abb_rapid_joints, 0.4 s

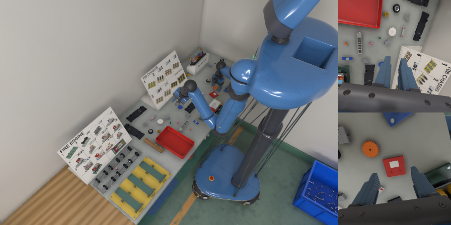R joints 9 -8 110 1 -101 -79, 381 -262 82, 0 1 -100, -94 34 0, 65. L joints 0 0 140 0 -114 -90, 448 215 298, 43 0 -90, 90 0 43, 19. Torso joints 799. Base. Camera -119 1044 1444, 37 -50 -78, -80 -60 0
T_ROB_R: MoveAbsJ [9.1,-8.2,109.6,0.5,-101.4,-79.0], vmax, fine, tool0;
T_ROB_R: g_MoveTo 65.1;
T_ROB_L: MoveAbsJ [-0.1,0.0,139.8,-0.2,-114.1,-90.0], vmax, fine, tool0;
T_ROB_L: g_MoveTo 19.0;
Set_torso [799.2];
Set_base [0.0,0.0,0.0];

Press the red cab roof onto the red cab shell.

T_ROB_R: MoveAbsJ [9.1,-8.0,106.2,0.0,-98.3,-79.7], vmax, fine, tool0;
Set_base [0.0,-0.1,0.0];
